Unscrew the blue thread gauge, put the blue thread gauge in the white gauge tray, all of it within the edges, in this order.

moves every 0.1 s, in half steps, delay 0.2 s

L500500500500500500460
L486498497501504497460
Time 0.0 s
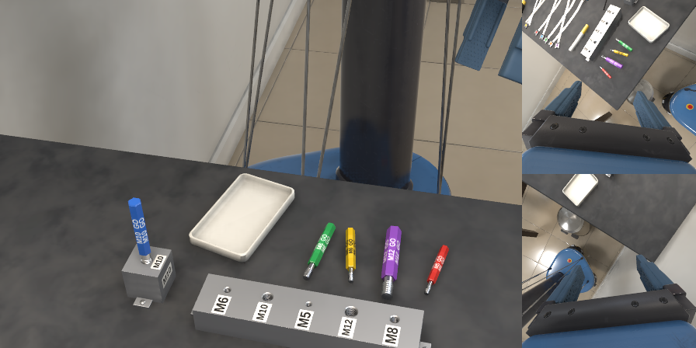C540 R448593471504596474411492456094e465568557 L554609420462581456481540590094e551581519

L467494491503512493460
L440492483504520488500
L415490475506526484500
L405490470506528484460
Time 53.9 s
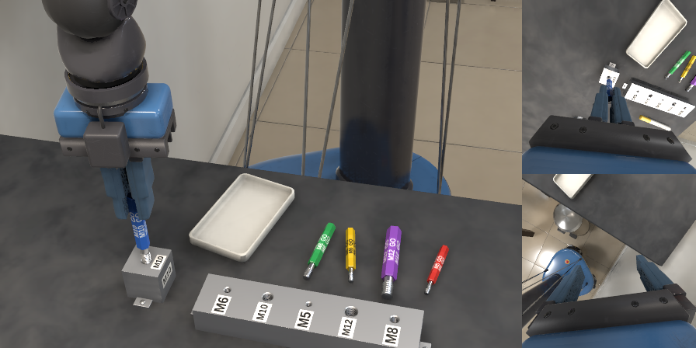C540 R448608471504596474411492456094e465583557 L465627392500600500600500502011e508555459

L499498503500392500500
L499496503500392500500
L498496501501392502500
L500496500501392502500
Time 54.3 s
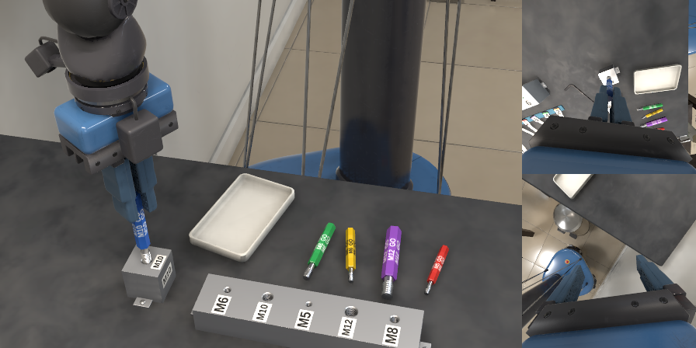C540 R448608471504596474411492456094e465583557 L465627393500600500559500581011e508556459

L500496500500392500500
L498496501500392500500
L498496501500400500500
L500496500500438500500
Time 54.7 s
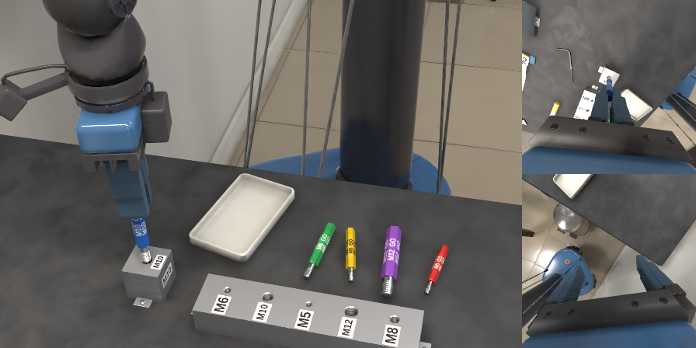C540 R448608471504596474411492456094e465583557 L465626393500600500490500599011e508556459

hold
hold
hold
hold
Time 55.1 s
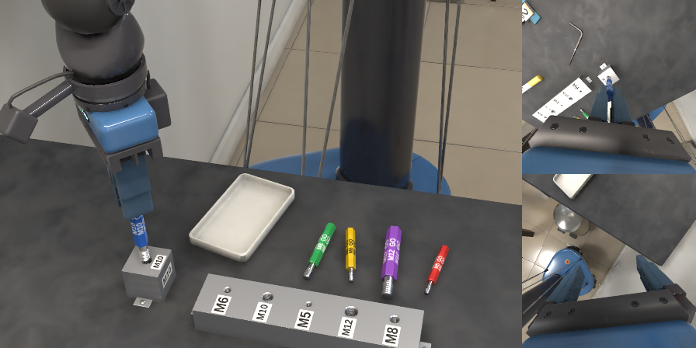C540 R448608471504596474411492456094e465583557 L465626393500600500454500589012e508556459

hold
L505486504496496505500
L511472509492494510500
L520472518488492515500
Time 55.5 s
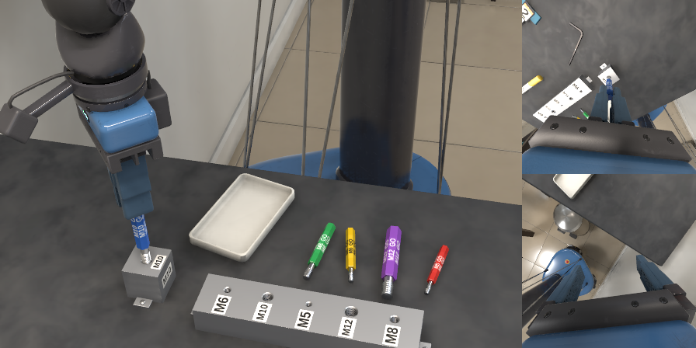C540 R448608471504596474411492456094e465583557 L465625393500600500454500589011e508556459

R501498502 L526474524486490519500
L531480532483488521500
L539488539482486524500
L543500546482484524500
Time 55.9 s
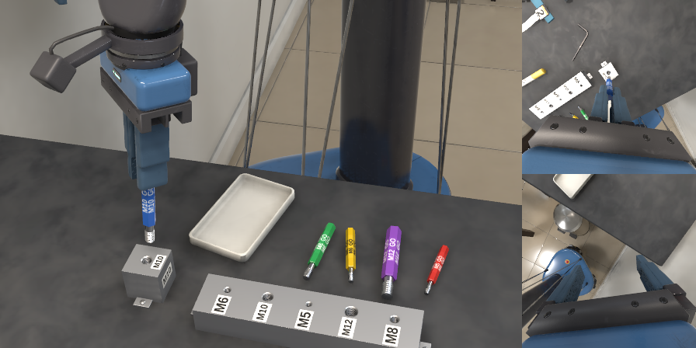C540 R448608471504596474411492456094e465583557 L470619398486598488446503584011e520575472

L544508547481484525500
L545518549479486526500
L545528549479486526500
L541538547482486527500
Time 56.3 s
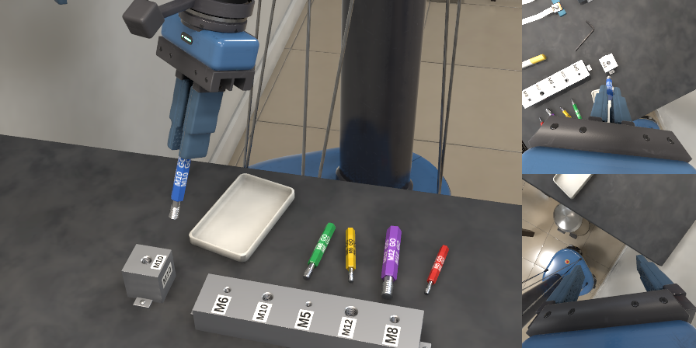C540 R448608471504596474411492456094e465583557 L480620408470591471437503577011e534590493

L539546543482486527500
L529546536481486522500
L519538524485488517500
L512524514492494510500
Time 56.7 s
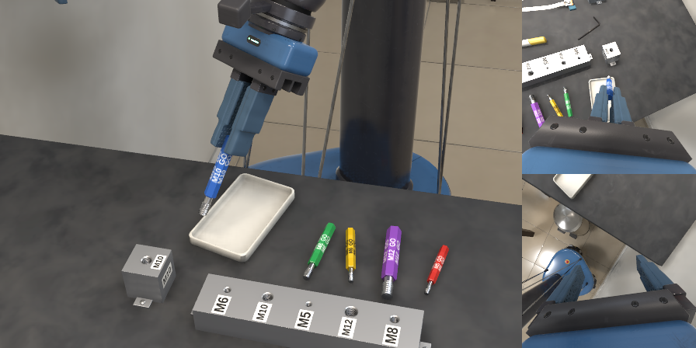C540 R448608471504596474411492456094e465583557 L488630417457578455428501570011e546596515

hold
L500502500
L500500500500500500500
hold
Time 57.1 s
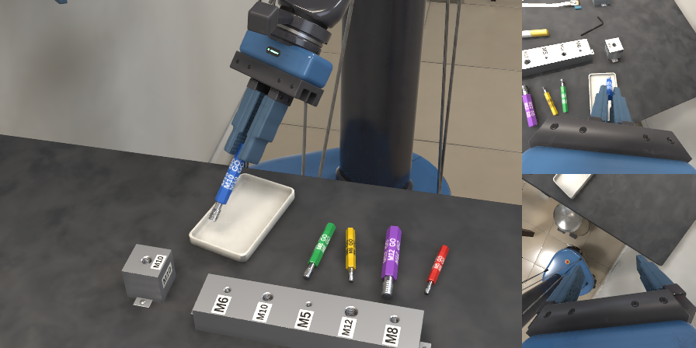C540 R448608471504596474411492456094e465583557 L490633419455575451426500568011e549596520

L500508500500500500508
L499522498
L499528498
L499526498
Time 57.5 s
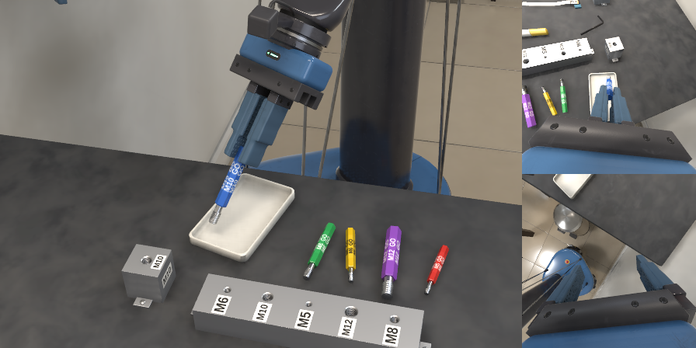C540 R448608471504596474411492456094e465583557 L490634419455575451426500568011e549596520

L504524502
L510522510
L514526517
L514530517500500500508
